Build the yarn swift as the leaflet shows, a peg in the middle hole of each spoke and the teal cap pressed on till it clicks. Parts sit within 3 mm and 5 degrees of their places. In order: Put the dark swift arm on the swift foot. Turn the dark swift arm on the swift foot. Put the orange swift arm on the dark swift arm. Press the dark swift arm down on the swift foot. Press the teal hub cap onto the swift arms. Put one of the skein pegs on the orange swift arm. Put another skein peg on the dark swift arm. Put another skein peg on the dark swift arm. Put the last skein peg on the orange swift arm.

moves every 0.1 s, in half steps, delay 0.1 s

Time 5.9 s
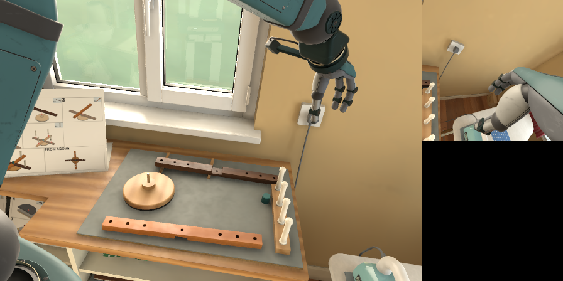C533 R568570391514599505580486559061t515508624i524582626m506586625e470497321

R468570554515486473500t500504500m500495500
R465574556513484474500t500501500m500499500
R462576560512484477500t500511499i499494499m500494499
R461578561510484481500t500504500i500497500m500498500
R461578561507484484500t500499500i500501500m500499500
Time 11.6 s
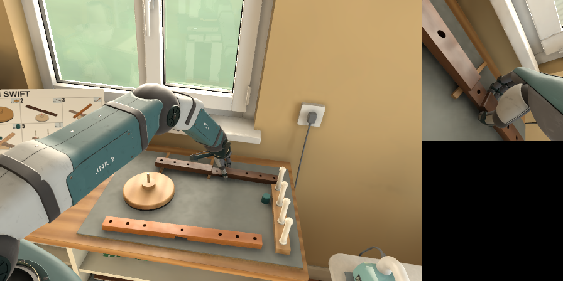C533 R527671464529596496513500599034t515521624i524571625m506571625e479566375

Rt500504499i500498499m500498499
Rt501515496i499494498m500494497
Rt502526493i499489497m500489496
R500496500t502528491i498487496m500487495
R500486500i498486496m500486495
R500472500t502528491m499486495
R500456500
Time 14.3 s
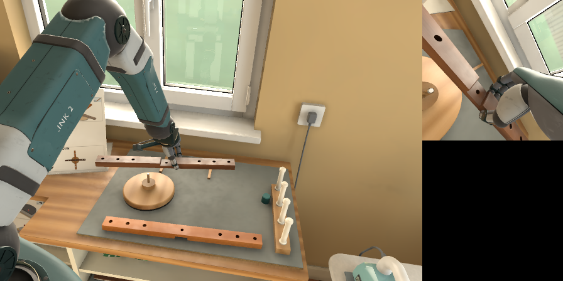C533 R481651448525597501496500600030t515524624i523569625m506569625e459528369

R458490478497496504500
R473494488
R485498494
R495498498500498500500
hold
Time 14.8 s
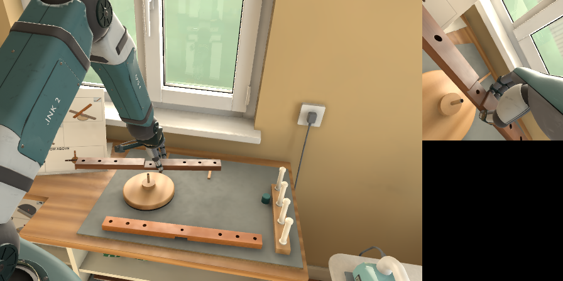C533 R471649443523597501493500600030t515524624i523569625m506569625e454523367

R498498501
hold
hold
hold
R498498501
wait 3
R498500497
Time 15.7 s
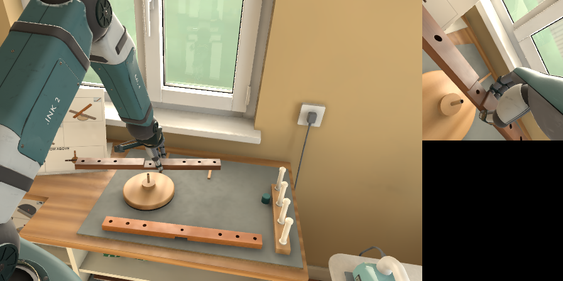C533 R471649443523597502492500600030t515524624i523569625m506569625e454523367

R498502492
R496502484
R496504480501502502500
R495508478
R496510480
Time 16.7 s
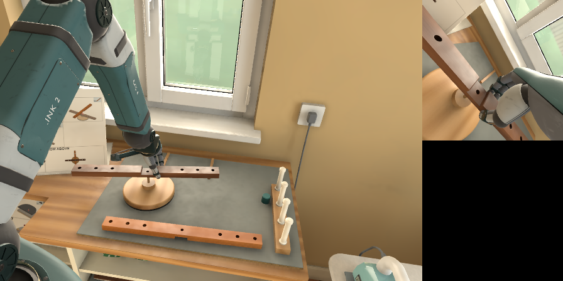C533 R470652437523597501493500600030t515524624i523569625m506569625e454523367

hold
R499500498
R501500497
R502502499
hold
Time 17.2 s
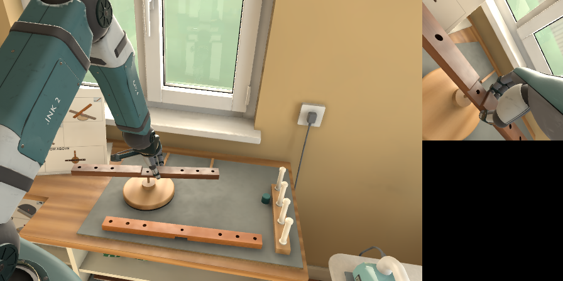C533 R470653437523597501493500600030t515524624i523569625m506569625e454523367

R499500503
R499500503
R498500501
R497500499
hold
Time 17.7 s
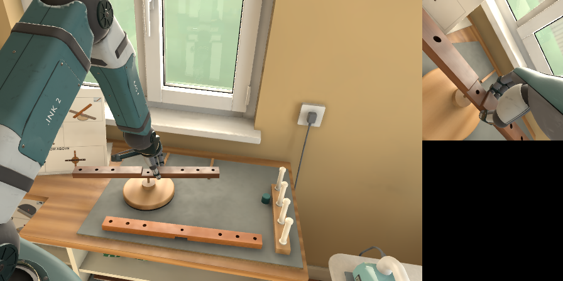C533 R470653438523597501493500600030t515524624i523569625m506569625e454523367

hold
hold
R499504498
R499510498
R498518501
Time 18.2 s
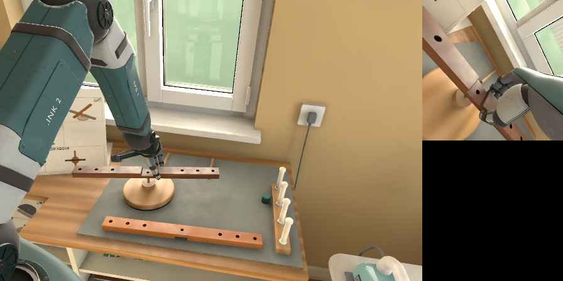C533 R470654437523597501493500600030t515524624i523569625m506569625e454524368

R498522501
R498524501
R500524500
R500520500
R497514499t501521494i499489498m500490497
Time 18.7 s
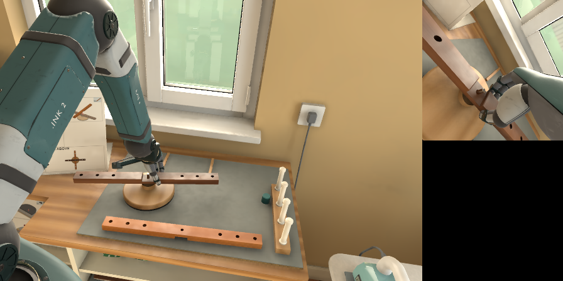C533 R470660437523597501493501600030t515524624i523569625m506569625e455528371

Rt500507498i500496499m500496499
Rt500499500i500501500m500501500
Rt500497500i500503500m500503500
R500500500t500496500i500505500m500505500
Rt501494500i500507500m500507500
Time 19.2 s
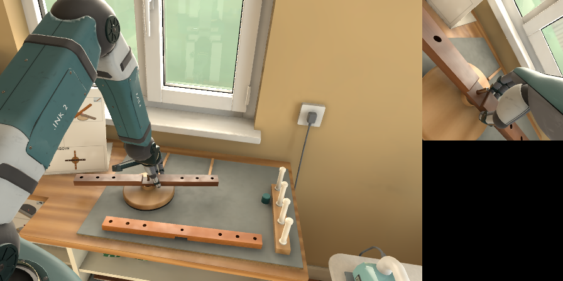C533 R470661437522597501493500600034t515521624i523571625m506571625e455529372

Rt501496500i500504500m500504500
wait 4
Rt500501500
R502500499
hold
hold
hold
R502498499503502501500t500492500i500508500m500508500
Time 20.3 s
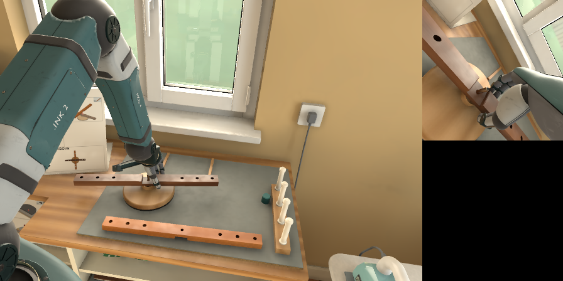C533 R470661437523597501493500600044t516518624i523576625m506576625e455529372

R504498500504504503500
R507498501505506504500
R512498500507510505500
R516496500512514505500
R520494498516516507500
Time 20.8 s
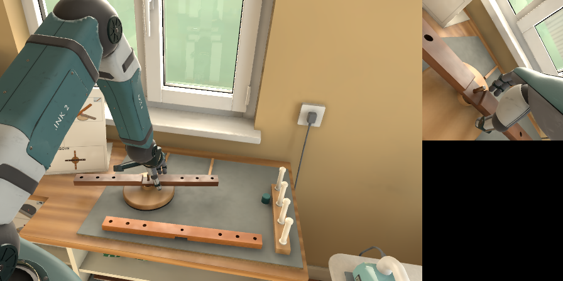C533 R472661438520598505500495600059t515510624i523584625m506584625e456529371

R522494499516516507500
R522496499517516506500
R522496499517516506500
R522494499517514506500
R524494498519514505500
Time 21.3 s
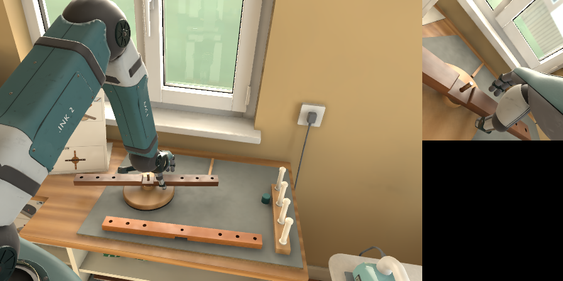C533 R477659438515597517515481597059t515510624i523584625m506584625e459530371

R524496498521514504500
R524496498521512504500
R527496499520512503500
R528496505520512503500
R528496514520510503500
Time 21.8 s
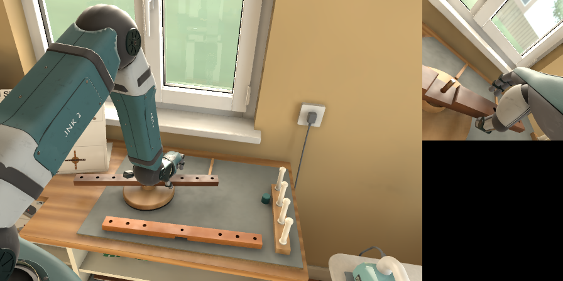C533 R483658438514593533528464589059t515510624i523584625m506584625e463533372

R525496537
R518500557504500500500
R506500568502496499500
R496500566
R482498563500494500500
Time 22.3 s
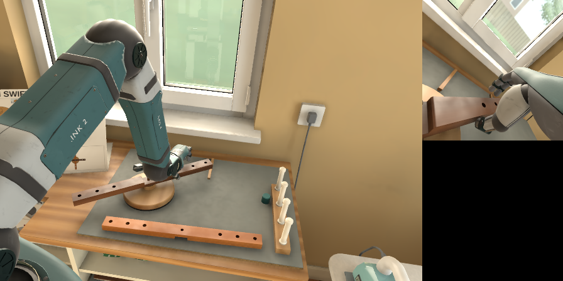C533 R487657452514591540530458586060t515509624i523584625m506584625e465539374

R468498557500492500500
R456498552502490499500
R450500546502490499500
R445500537500490500500
R441498530500490500500
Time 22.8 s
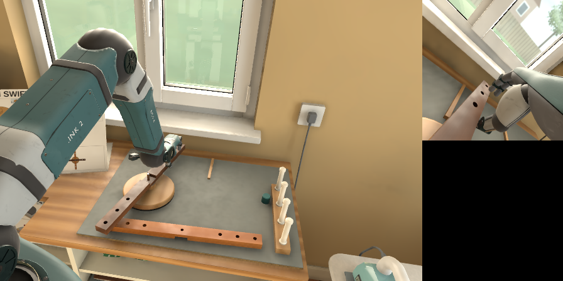C533 R478657466511591541522458588060t515509624i523584625m506584625e460544378

R444498522500490500500
R450500514500492500500
R465500508501494502500
R477500504
R489500501500498500500
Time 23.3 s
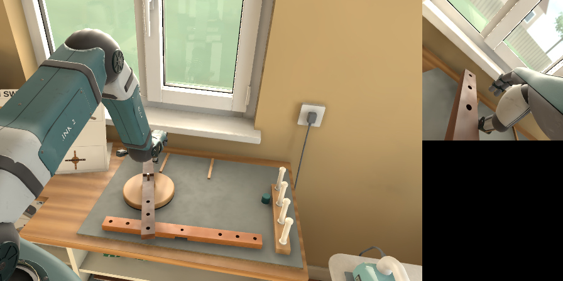C533 R465657470507591541516458589060t515509624i523584625m506584625e453545379

hold
hold
R505494502
R513488499500502500500t500505500i500495500m500495500
R527482487501504497500t500508500i500496500m500497500
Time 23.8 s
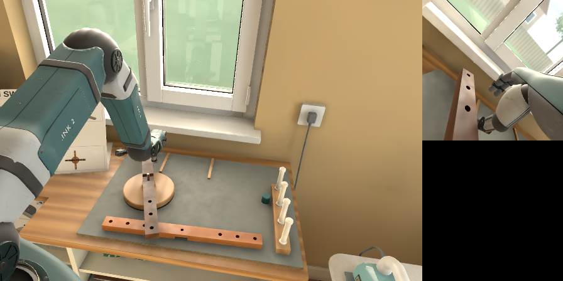C533 R465656470508591541516458589060t515509624i523584625m506584625e453544379

R539482471500506496500t501518499i500492500m500492499
R548488446499506494500t500505500i500498500m500497500
R549496424500506491500t500497500m500499500
R549500411499506489500
R547502408497506490500
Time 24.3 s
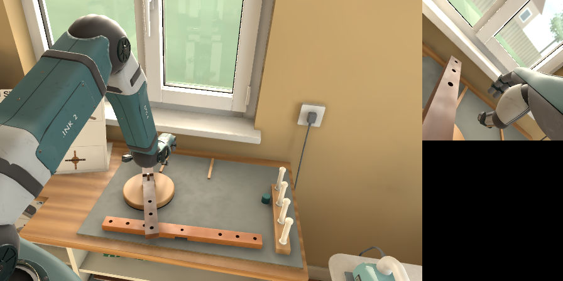C533 R476653457515590541518457588045t516518624i523578625m506578625e458538376

R546502406492506490500
R544502402490506490500
R540500402487506489500
R536500400483506491500
R531500400482504492500
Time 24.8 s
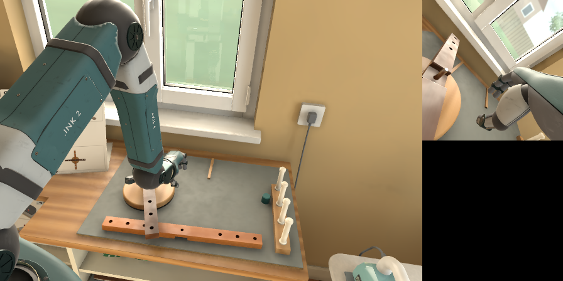C533 R488653431525591533519462591049t515515624i523579625m506579625e465531369

R528502398482504492500
R523502398481502490500
R518502396481500490500
R513500396483500489500
R511504400481500490500
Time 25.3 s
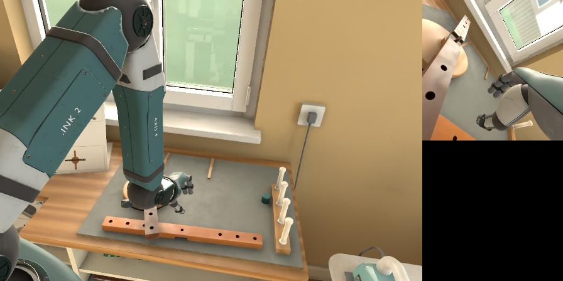C533 R493654404534593517518476595049t515515624i523579625m506579625e470523361

R511518421476496490500
R514534451473490492500
R517542493475490496500
R517542523481490499500
R513532527487492501500
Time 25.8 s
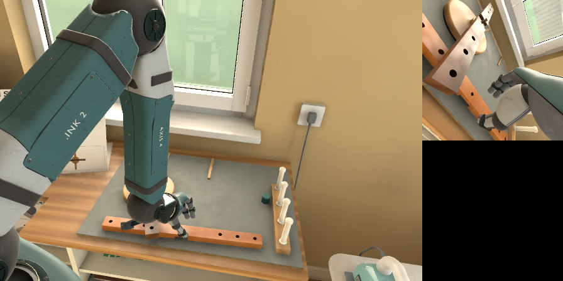C533 R497661391539592501510495599049t515515624i523579625m506579625e475524359

R508518518492496502500
R503506510
hold
hold
hold
R502506499
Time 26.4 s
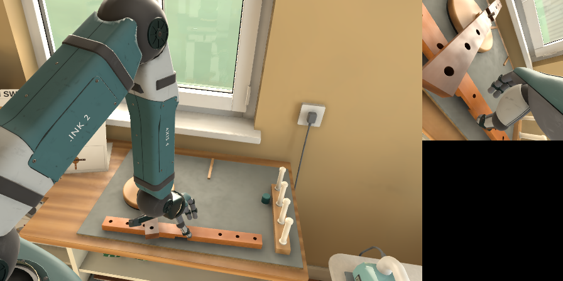C533 R498664394539592497508500600049t515515624i523579625m506579625e476526361

R506514499
R511524499499502498500
R513532499
R511528499
R506518499500502500500
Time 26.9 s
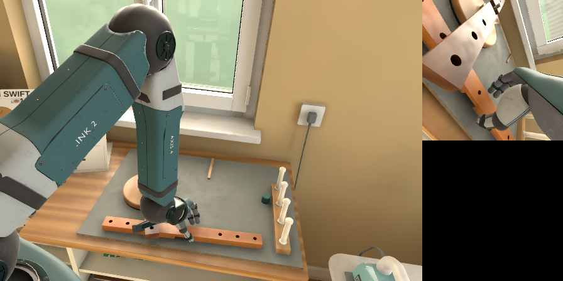C533 R500670394539592496509500600049t515515624i523579625m506579625e478531363

R504508500
hold
R500500500
Rt500505500i500495500m500496500
hold
Rm500496500
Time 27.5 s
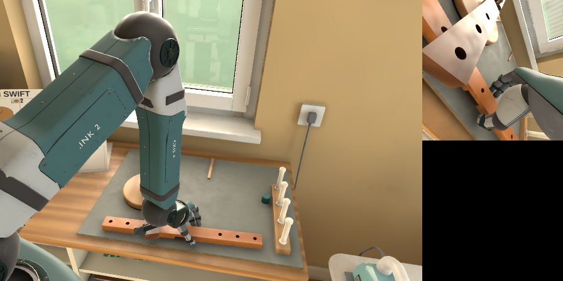C533 R501672394539592496509500600048t515515624i523578625m506578625e480534364

Rt500504500i500496500m500496500
Ri500496500m500496500
Rt500503500i500496500m500496500
Rt499503500i500496500m500496500
Rt499503500i500501500m500496500
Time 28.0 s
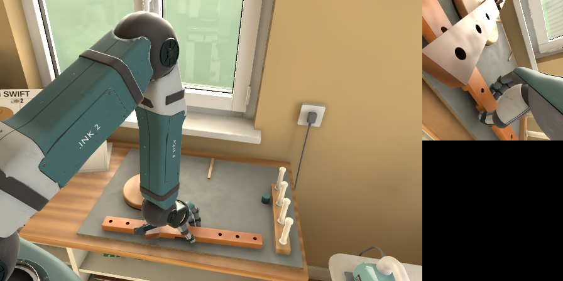C533 R501672394539592496509500600034t515522624i524571625m506570625e480534364

Rt500504500i500498500m500499500
Rt501515497i499493498m500494498
Rt502525493i499487497m500489496
Rt503527491i499486496m500487495
R500498500t503528491i499485496m500486495
R500490500
R502482499t502527491
R518476495500504500500
R538474490500510500500
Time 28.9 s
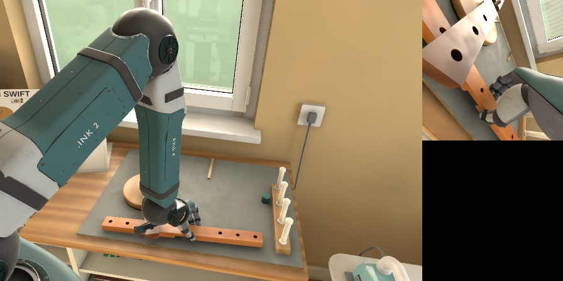C533 R501670394539592496509500600030t516524624i524569625m507569625e479532363

R559482483500514500500
R571492476500518500500
R576496472500520500500
R577498469500520500500
R576498464500518500500
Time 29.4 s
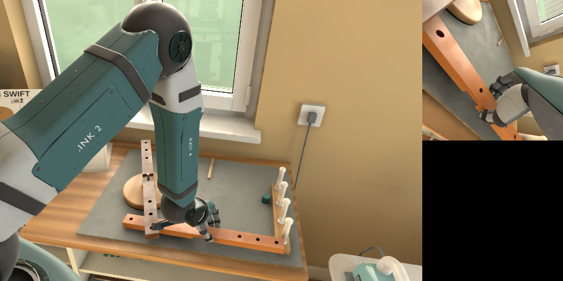C533 R516666389538592491523500597030t516524624i524569625m507569625e486529356

R574496461500518500500
R573496459500518500500
R569490459500518500500
R550466467500512500500
R531440478500508500500
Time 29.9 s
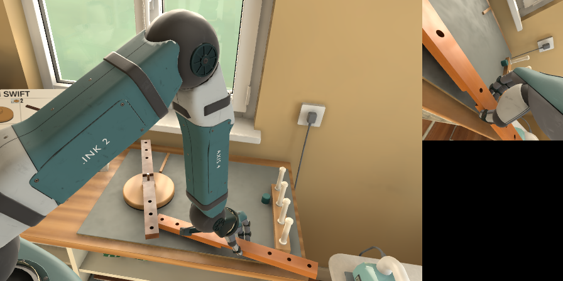C533 R536666379536592485539500592030t516524624i524569625m507569625e495529347

R514428488
R504434495
R502452499
R500470500500500500500
R500486500t503527491
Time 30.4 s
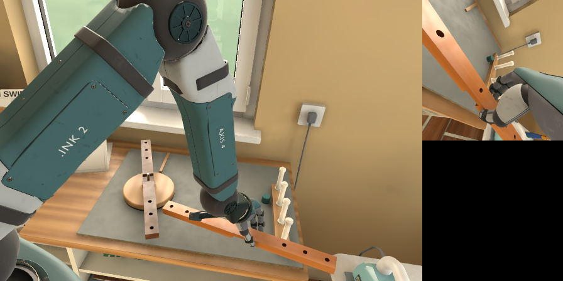C533 R540650376535592483542500591030t516524624i524569625m507569625e489517339

hold
hold
R495492507500498500500
R491484517500496500500
R484476532501494502500
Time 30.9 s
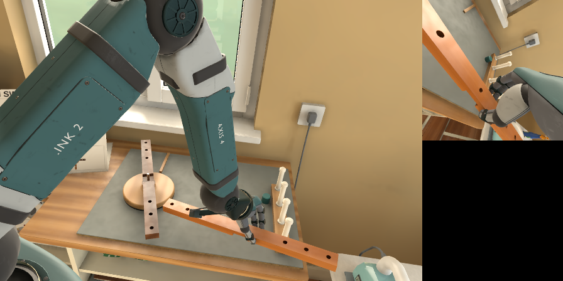C533 R540648376536592484542500591030t516524624i524569625m507569625e488515338

R477470549501490502500
R463470569501486502500
R450476583502482503500
R441486592502480503500
R437494592502480503500
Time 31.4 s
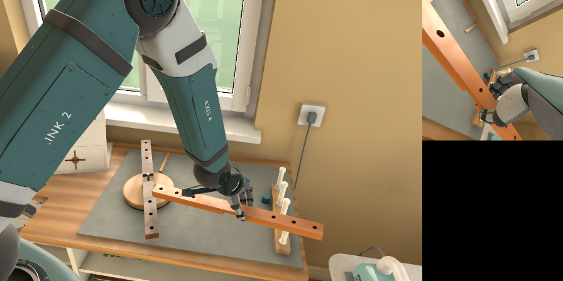C533 R532641390536592488532500595030t516524624i524569625m507569625e480512342

R429500590502480503500
R426500589502480503500
R421500585502480503500
R417502581502480503500
R412504576502480503500
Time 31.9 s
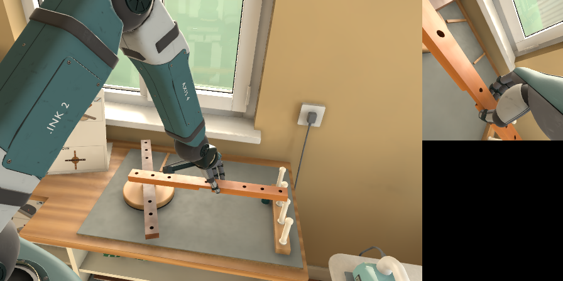C533 R515641414535593495514500599030t516524624i524569625m507569625e472514351

R410508573502480503500
R408510569502480503500
R406514566502480503500
R403516561502480503500
R404520553502482503500
